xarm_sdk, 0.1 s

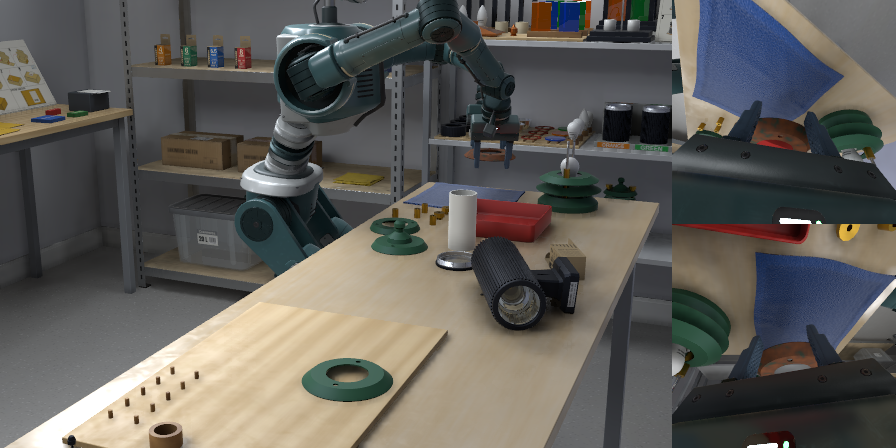R 426 34 861, -6 32 -94, -99 -17 1, 61. L 405 161 860, 5 -33 -94, 99 16 0, 60. Base. Camera 604 -2175 1311, -24 93 -27, 97 25 -1
right.set_servo_cartesian([425.8, 34.3, 860.7, 179.5, 19.2, -80.4])
right.set_gripper_position(472)
left.set_servo_cartesian([405.3, 160.9, 860.4, -179.9, 19.5, 99.3])
left.set_gripper_position(464)
base.move(0.0, 0.0, 0.0)

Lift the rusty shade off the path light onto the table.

right.set_servo_cartesian([424.8, 38.3, 817.5, 179.8, 19.7, -80.5])
right.set_gripper_position(467)
left.set_servo_cartesian([404.2, 157.7, 816.3, -179.8, 19.9, 98.8])
left.set_gripper_position(461)
base.move(-0.1, 0.0, 0.0)
